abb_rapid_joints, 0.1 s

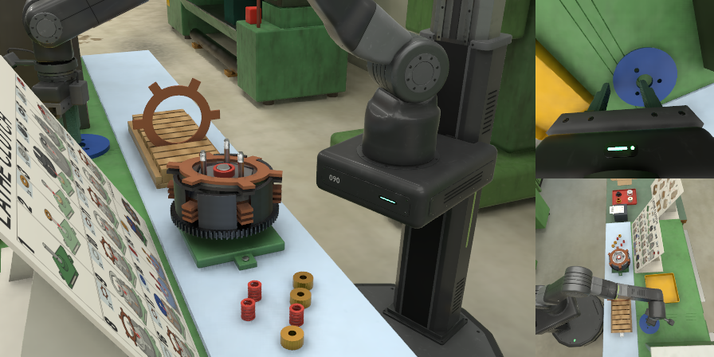R joints 28 53 59 0 67 22, 586 -357 28, 0 0 -100, -76 -65 0, 53. Torso joints 390. Base. Camera 1024 593 429, -64 -64 -43, -71 70 0
MoveAbsJ [28.2,53.5,59.0,0.0,67.3,21.6], vmax, fine, tool0;
g_MoveTo 53.5;
Set_torso [390.4];
Set_base [0.0,0.0,0.0];

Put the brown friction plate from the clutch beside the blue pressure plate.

MoveAbsJ [27.5,50.0,58.9,-0.1,70.6,22.3], vmax, fine, tool0;
